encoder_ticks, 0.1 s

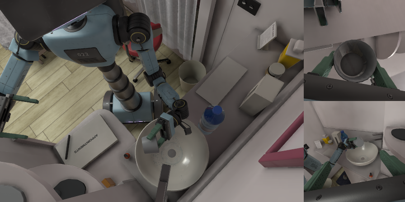R joints 60 36 -16 112 -72 80 -15, 406 -112 549, 12 94 -30, 99 -13 1, 110. L joints 7 3 28 114 -84 61 6, 475 274 350, 74 -58 34, -45 -6 89, 77. Torso joints 424. Camera 574 364 1134, -33 -11 -94, 2 99 -12
2735,2454,1871,3326,1224,2957,1882,110,2126,2077,2367,3342,1088,2739,2118,77,424

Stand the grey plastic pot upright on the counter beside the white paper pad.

2735,2455,1871,3326,1224,2957,1883,110,2112,2080,2377,3360,1081,2741,1987,72,424
